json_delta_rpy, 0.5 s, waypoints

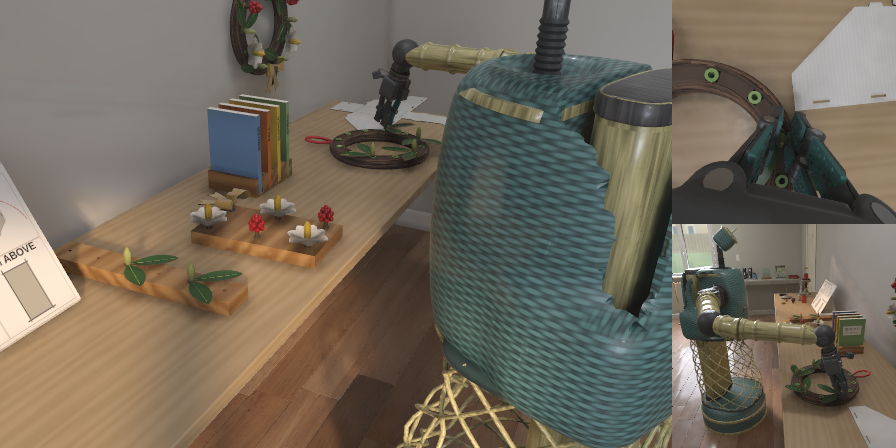R 928 -637 74, 33 0 -94, -1 -100 0, 13. Base. Camera -457 965 684, 64 -64 -43, -70 -71 2

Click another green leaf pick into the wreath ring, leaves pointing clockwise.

{"arm": {"position": {"x": -0.5, "y": 0.4, "z": -11.7}, "grip": 0.00}}
